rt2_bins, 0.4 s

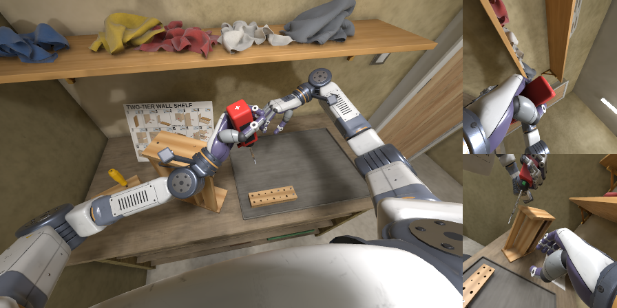R 521 -266 309, -20 39 -90, 2 92 39, 40, tips 15 19 124, 21 74 125, 4 74 125, -13 75 122, -27 77 109. L 379 -149 505, -24 -89 39, -96 17 -20, 0, tips 18 -40 119, 20 -53 120, 6 -43 118, -11 -42 111, -28 -61 110. Base. Head -14 52. Camera 123 -18 736, 60 -15 -79, -24 -97 0

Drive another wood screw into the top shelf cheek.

0 128 128 128 128 128 128 149 128 128 128 128 128 128 128 128 128 128 128 128 128 128 128 163 176 167 152 130 99 255 128 128 128 128 128 128 128 128 128 128 128 128 128 128 128 128 128 128 128 128
